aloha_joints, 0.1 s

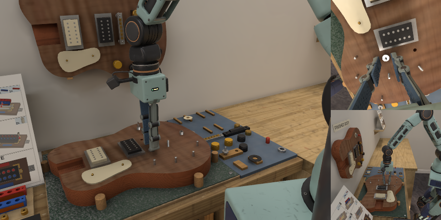R joints -21 29 14 110 -11 42 -67, 422 251 87, 1 1 -100, 95 32 1, 28. Torso joints 392. Base. Camera -209 281 412, 93 -11 -36, -13 -99 -5
[-0.367, 0.514, 0.251, 1.912, -0.188, 0.725, -1.172, 0.20, 0.392, 0.000, 0.000, 0.000]

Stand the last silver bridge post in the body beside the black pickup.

[-0.302, 0.438, 0.267, 1.946, -0.163, 0.766, -1.236, 0.20, 0.392, 0.000, 0.000, 0.000]
